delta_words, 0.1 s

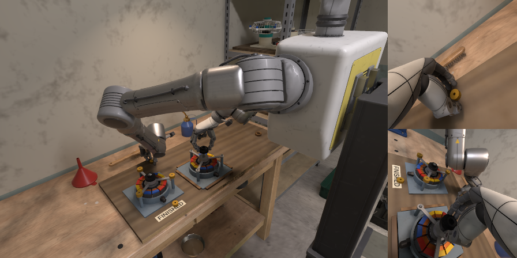R 20 562 869, 0 100 0, -100 0 7, 34, tips 14 25 134, 26 75 135, 7 74 135, -12 47 60. L -242 675 947, 1 100 1, 68 0 -74, 39, tips 14 -23 134, 25 -78 135, 7 -78 135, -11 -43 72. Base. Camera 709, -2 47 88, 100 4 0

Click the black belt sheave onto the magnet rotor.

R left 1 down 6 away 3 tipnear 1 tipleft 1 close 15t503532489i498483495m499485494r500499500 L right 0 open 1t500500500i500500500m500501500r500501500 B500500500
